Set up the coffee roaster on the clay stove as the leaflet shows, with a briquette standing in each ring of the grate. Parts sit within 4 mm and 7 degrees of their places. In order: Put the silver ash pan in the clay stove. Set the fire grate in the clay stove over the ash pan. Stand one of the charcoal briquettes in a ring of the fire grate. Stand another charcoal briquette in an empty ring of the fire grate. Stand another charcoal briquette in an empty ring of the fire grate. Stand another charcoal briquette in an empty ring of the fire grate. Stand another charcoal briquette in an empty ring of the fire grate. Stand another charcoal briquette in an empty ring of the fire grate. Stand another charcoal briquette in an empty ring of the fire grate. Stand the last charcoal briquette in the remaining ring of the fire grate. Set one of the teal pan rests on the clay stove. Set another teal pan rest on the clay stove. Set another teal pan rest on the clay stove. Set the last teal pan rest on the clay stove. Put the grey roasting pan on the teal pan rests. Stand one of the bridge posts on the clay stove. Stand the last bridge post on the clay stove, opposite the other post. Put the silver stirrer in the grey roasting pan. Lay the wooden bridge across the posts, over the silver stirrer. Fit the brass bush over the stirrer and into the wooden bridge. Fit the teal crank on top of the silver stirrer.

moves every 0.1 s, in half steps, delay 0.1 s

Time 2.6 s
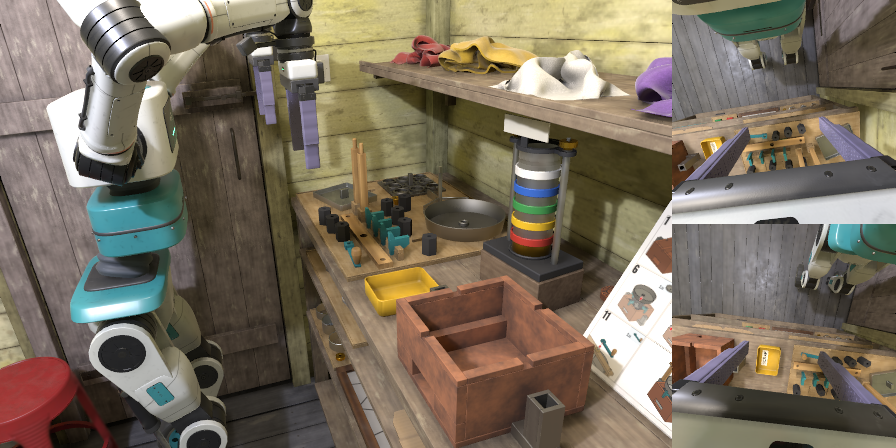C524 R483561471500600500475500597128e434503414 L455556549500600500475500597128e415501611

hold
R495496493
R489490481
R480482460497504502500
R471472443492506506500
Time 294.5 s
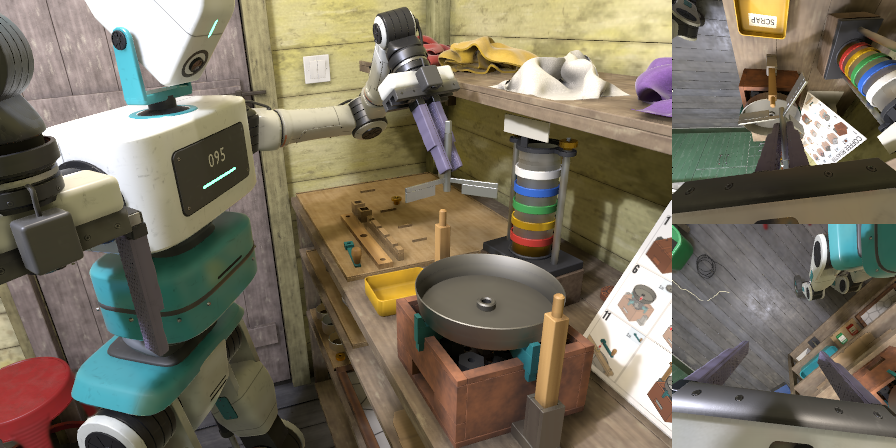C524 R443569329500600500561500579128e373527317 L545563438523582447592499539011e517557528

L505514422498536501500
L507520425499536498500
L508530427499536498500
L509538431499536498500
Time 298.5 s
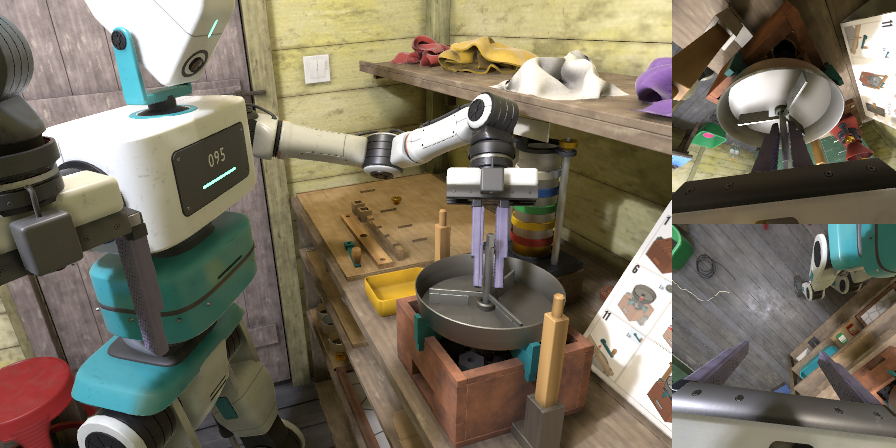C524 R443569329500600500561500579128e373527317 L550595402485581443597500475017e522570498

L500484500
L500466500
L500446500e506466498
L500436500
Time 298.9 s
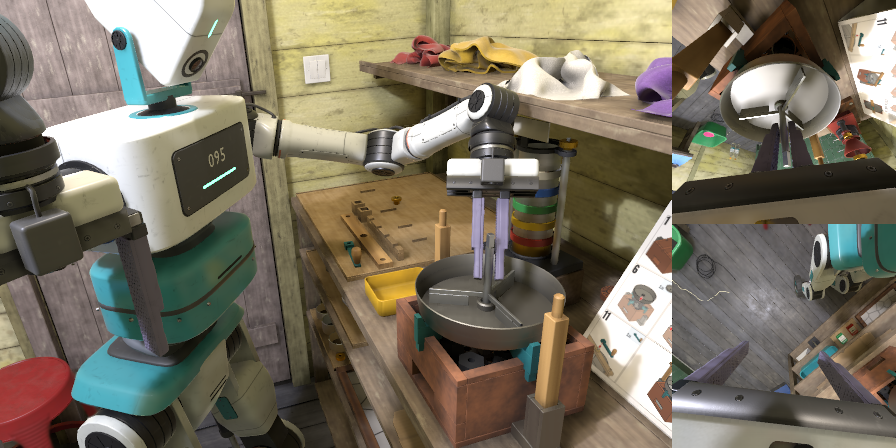C524 R443569329500600500561500579128e373527317 L550590402485581443597500475017e522568498

L501432502
L500432500500500500529
L500436500
L497448502
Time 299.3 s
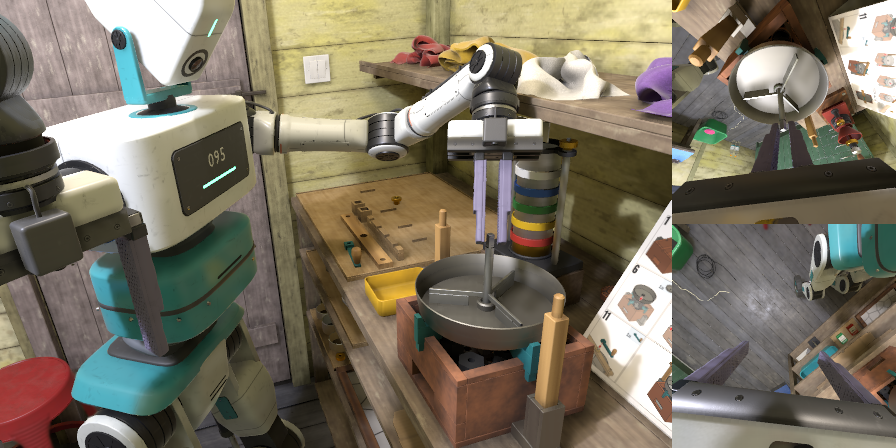C524 R443569329500600500561500579128e373527317 L550576402485581443597500475017e524559495

L494468519
L489484541503498501500
L483496567503494501500
L475502587504494502500
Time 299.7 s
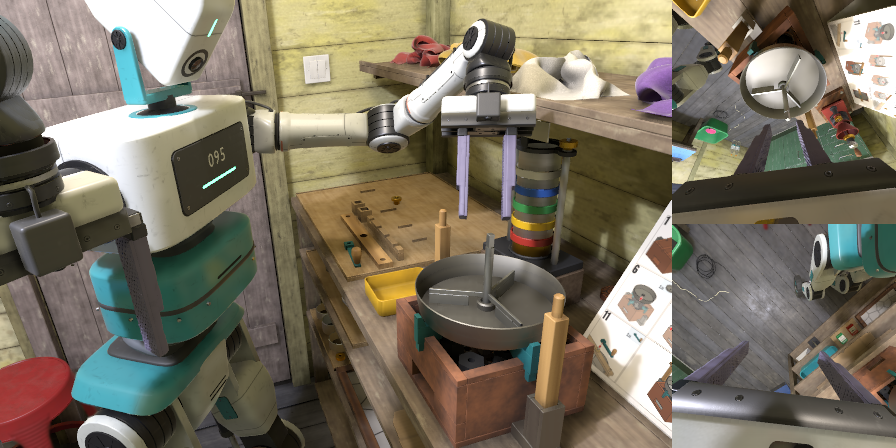C524 R443569329500600500561500579128e373527317 L547569411487582444597500477046e524557501

L472508597506494501500
L471512602507492500500e480514591
L469514604507492503500e474510593
L470516605508492504500
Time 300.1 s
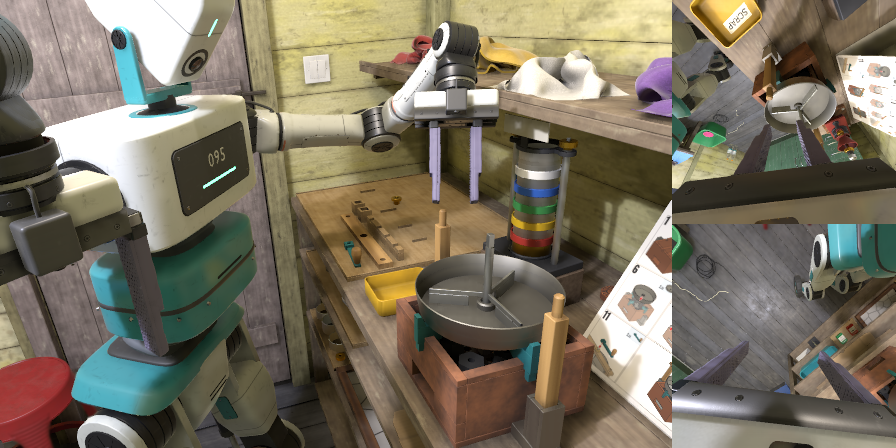C524 R443569329500600500561500579128e373527317 L541572433490584447599501483046e519561521

L470518605508492502500
L470520605508492502500
L470522605508490502500
L472526604509490503500
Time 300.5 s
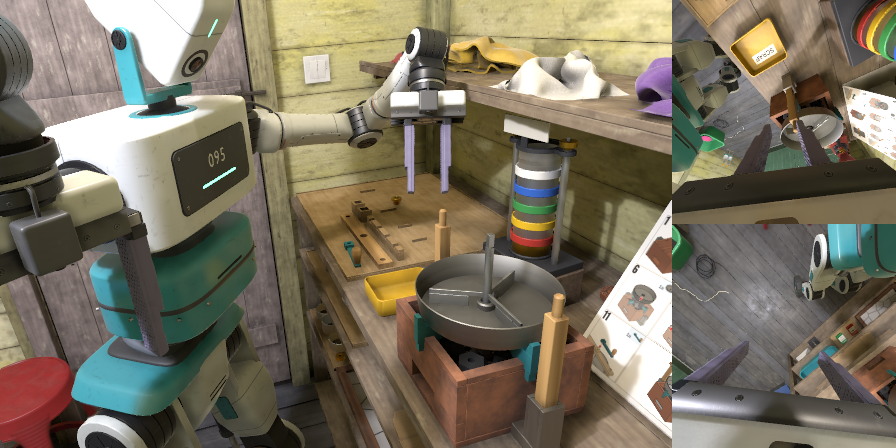C524 R443569329500600500561500579128e373527317 L535576455493587451600502490046e509562540

L472528601509490503500
L472530601509488503500
L472534601511488502500
L472538601513488501500
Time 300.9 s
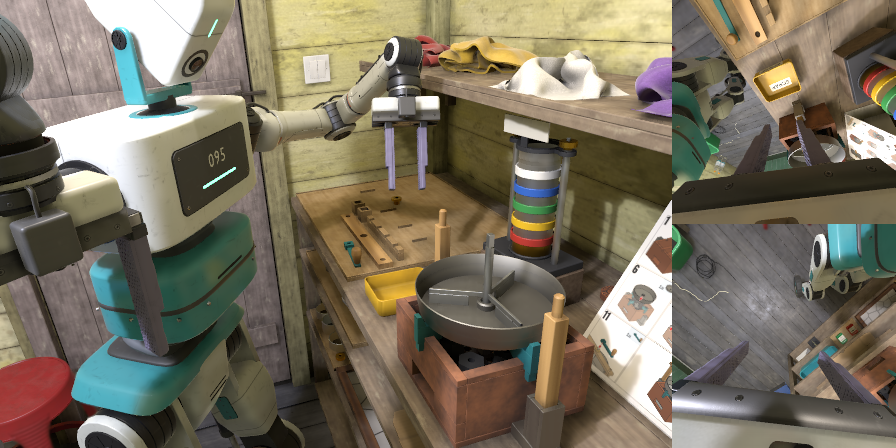C524 R443569329500600500561500579128e373527317 L529582478496590456600504500046e492559559

L474544597513488501500
L475550595511486502500
L475556592513486501500
L474560590513486501500e401422519
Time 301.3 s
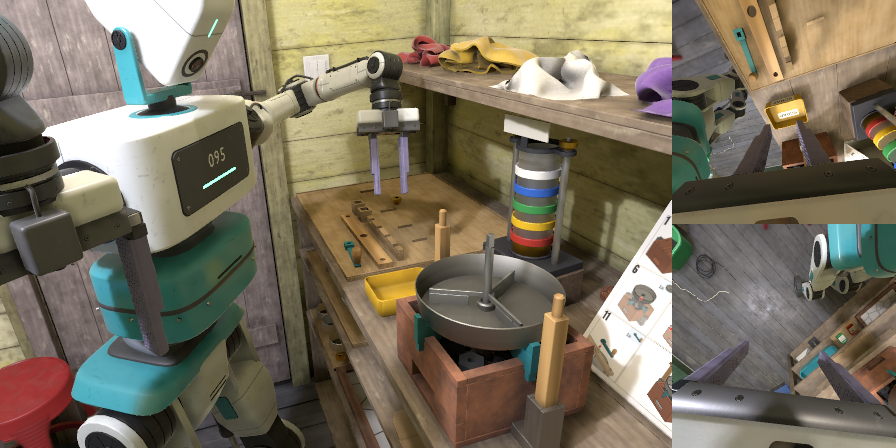C524 R443569329500600500561500579128e373527317 L523593498500593464599504510046e467543570

L476566586512486499500
L479570582512488499500
L476574579512490499500
L475572577511490498500
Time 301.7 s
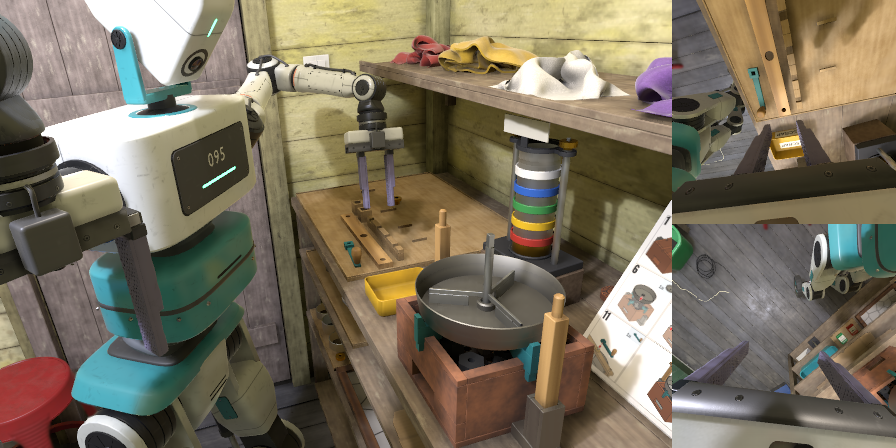C524 R443569329500600500561500579128e373527317 L519606514502596471598503519046e454533571

L474570578511492498500
L474568576509494499500
L479560568507494500500
L481548557
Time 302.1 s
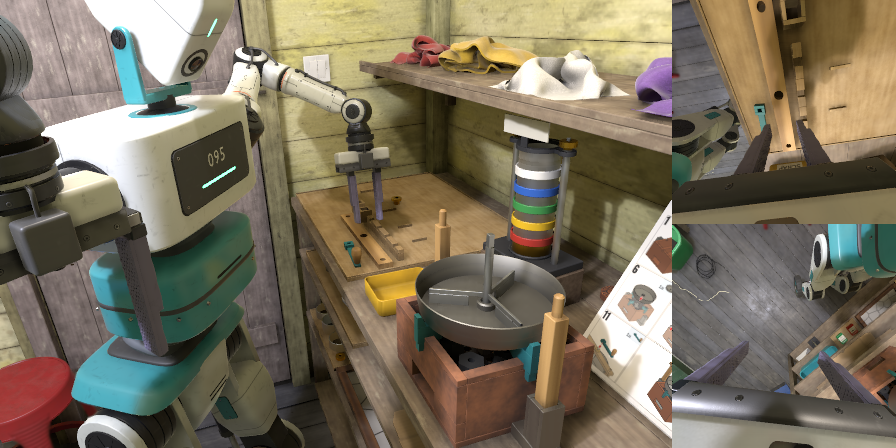C524 R443569329500600500561500579128e373527317 L513622531505597477597501524046e445527570

L487534541504498499500
L492524524
L496514512
L499508506
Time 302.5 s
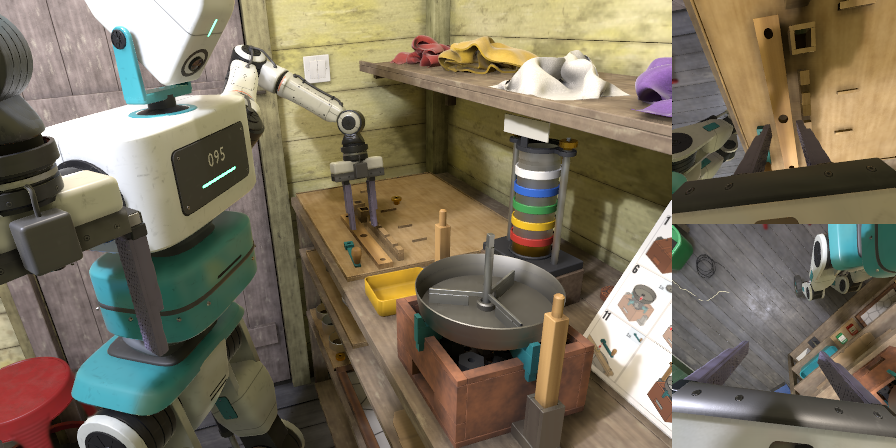C524 R443569329500600500561500579128e373527317 L510629538506598479597500526046e443526569

L498504501
hold
hold
hold
hold
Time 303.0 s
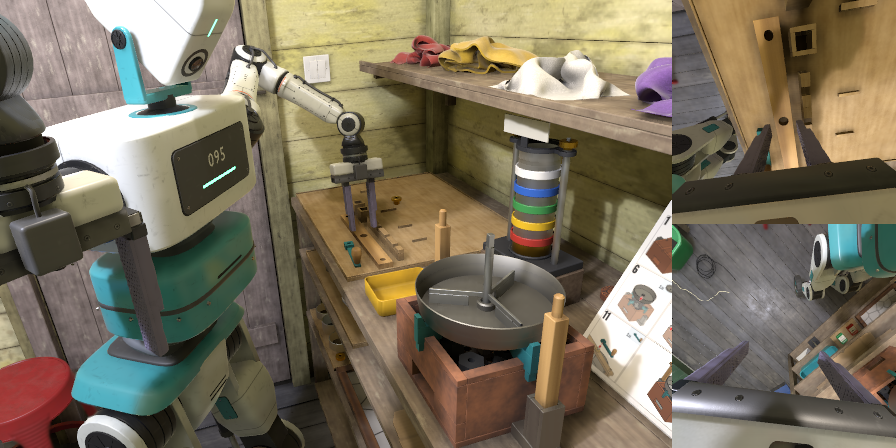C524 R443569329500600500561500579128e373527317 L510630539506598480597500526046e444526569

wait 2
L500512500
L498522501500498500500
L498526501
L500522500
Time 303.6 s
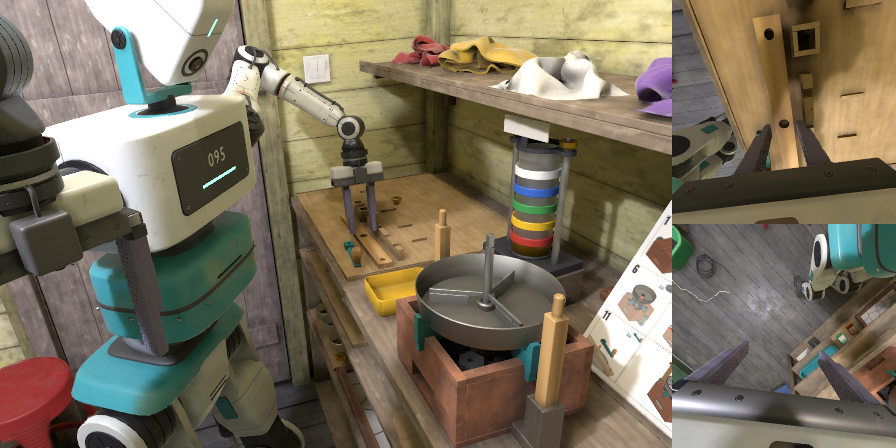C524 R443569329500600500561500579128e373527317 L510633539506598480596500526046e445526570

L502516499
L502510499
L500506500
L498504501
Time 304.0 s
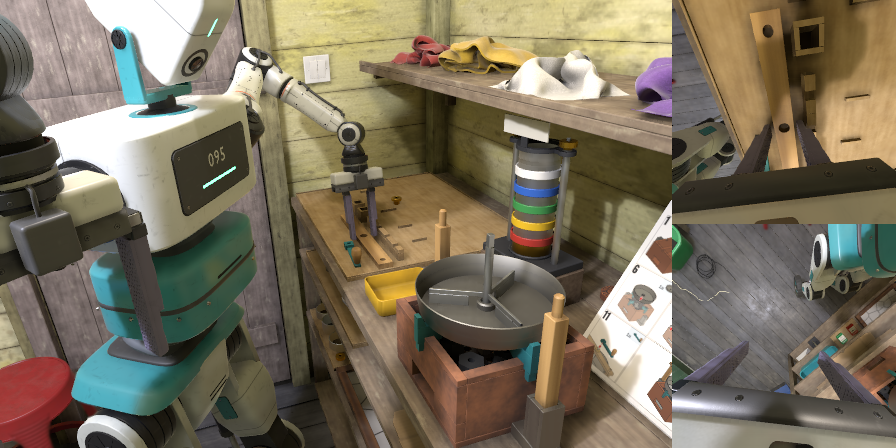C524 R443569329500600500561500579128e373527317 L510636539506598480596500526046e447528570

hold
hold
L500500500500500500478
hold
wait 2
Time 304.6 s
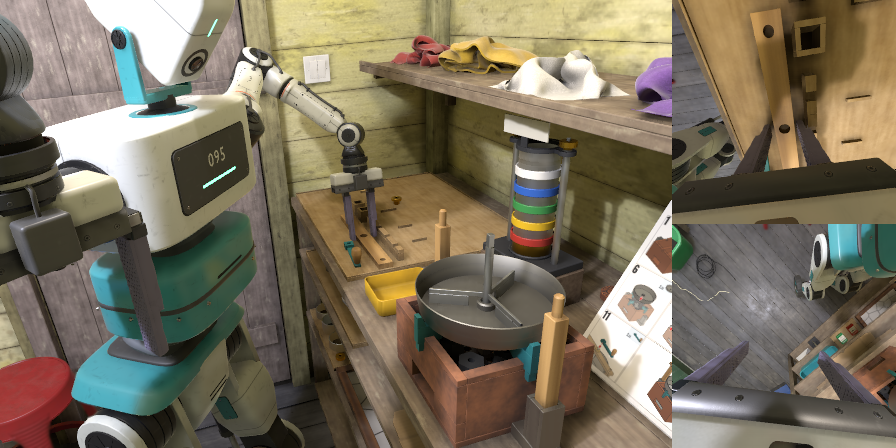C524 R443569329500600500561500579128e373527317 L510636539506598480596500526046e447528570

hold
hold
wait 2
L500486500
L501470497
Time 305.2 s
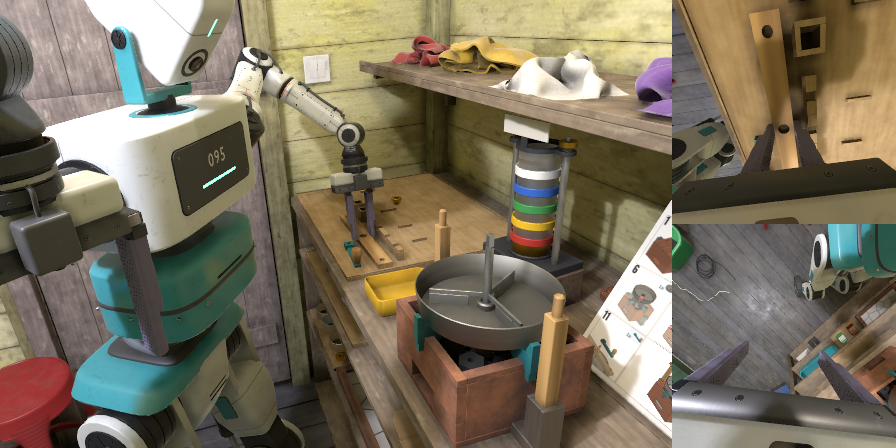C524 R443569329500600500561500579128e373527317 L510636539505598480596500526036e447528570

L503458483
L505452465
L508446444
L509444421497500499500
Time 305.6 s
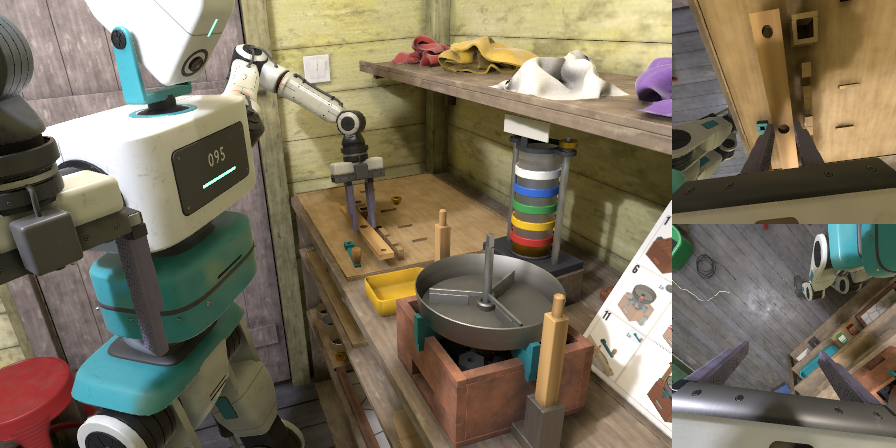C524 R443569329500600500561500579128e373527317 L511625532506598480596500527036e444525569

L510444408
L510446404
L510446401
L510446401496500501500e560550510
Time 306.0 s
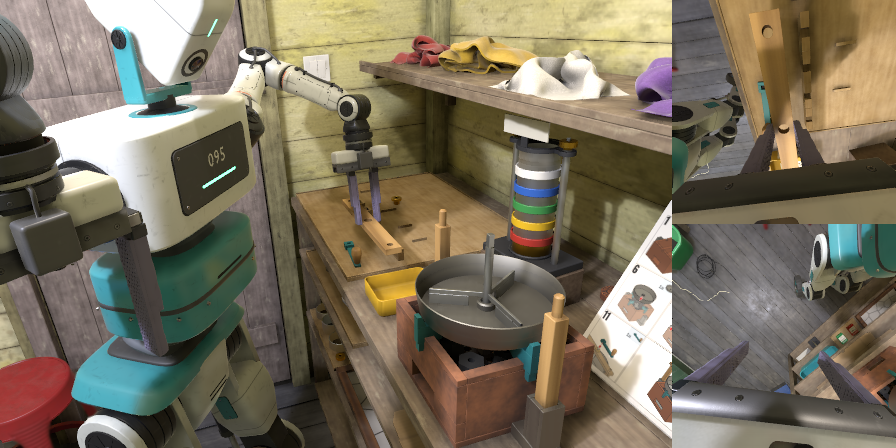C524 R443569329500600500561500579128e373527317 L513613511506598480596499527036e452529570

L511446403
L512444404
L512444404497500499500
L512444404e638616450
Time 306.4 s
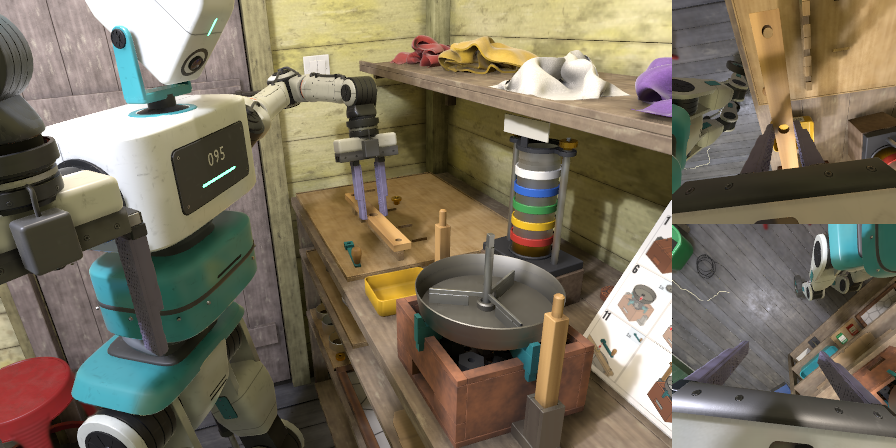C524 R443569329500600500561500579128e373527317 L515601490506597478596500527036e474548569

L512442404e645596421
Re498494504 L514440403499502498500e635550400
L514442403e614502401
L515444405e591464409
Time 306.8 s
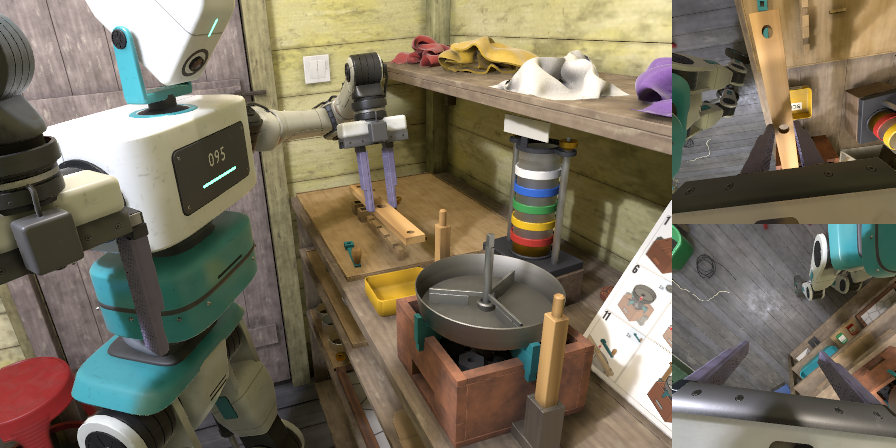C524 R443569329500600500561500579128e373527317 L518589472507597477596499526036e497561554

L518442406e572440417
Re498498501 L521442406e555426421
L525444405499500498500e542422423
L529448408e532428420
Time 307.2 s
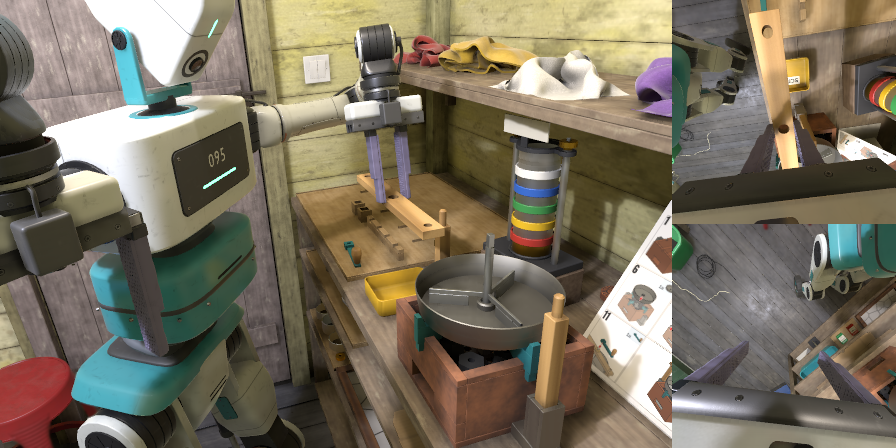C524 R443569329500600500561500579128e373527317 L523576449507597478596499526036e516545530

L535452406e526440414
L541456404499500498500e520446412
L548466404e512450412
L554476405500500500500
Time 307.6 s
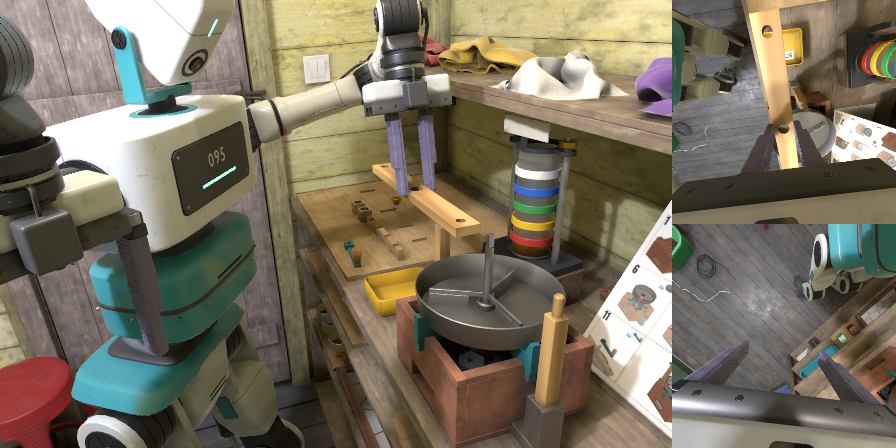C524 R443569329500600500561500579128e373527317 L530567431507598479596499526036e520535515

L560488411
L564500413
L560512425499500498500
L552520441500500500500
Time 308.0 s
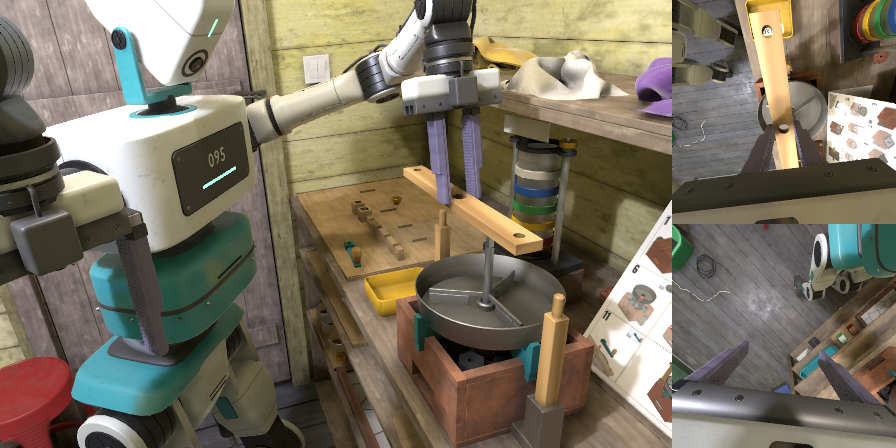C524 R443569329500600500561500579128e373527317 L544566410506598481596500527036e521530490

L538522460
L525520476
L515514490
L507508495
